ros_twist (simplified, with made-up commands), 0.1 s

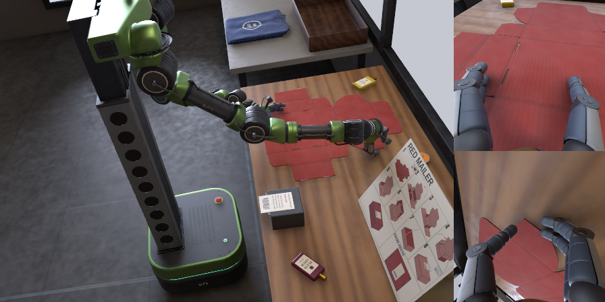R 825 -248 26, 37 21 -91, -78 -46 -42, 38, tips 0 -29 145, 12 27 146, -12 26 146. L 529 42 18, 88 7 -48, 5 -100 -6, 126, tips 0 76 145, 12 -74 147, -12 -74 147. Base. Camera 239 -1451 1235, 0 74 -67, 98 -14 -15

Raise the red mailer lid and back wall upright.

right_twist: {linear: {x: -0.001, y: 0.020, z: -0.002}, angular: {x: 0.00, y: 0.00, z: 0.00}}
right_gripper: {position: 0.039}
right_thumb: {thumb_x: 0.000, thumb_y: 0.000, thumb_z: 0.000}
right_index: {index_x: 0.000, index_y: 0.000, index_z: 0.000}
right_middle: {middle_x: 0.000, middle_y: 0.000, middle_z: 0.000}
left_twist: {linear: {x: 0.000, y: 0.000, z: 0.000}, angular: {x: 0.00, y: 0.00, z: 0.00}}
left_gripper: {position: 0.126}
left_thumb: {thumb_x: 0.000, thumb_y: 0.000, thumb_z: 0.000}
left_index: {index_x: 0.000, index_y: 0.000, index_z: 0.000}
left_middle: {middle_x: 0.000, middle_y: 0.000, middle_z: 0.000}
cmd_vel: {linear: {x: 0.000, y: 0.000}, angular: {z: 0.00}}
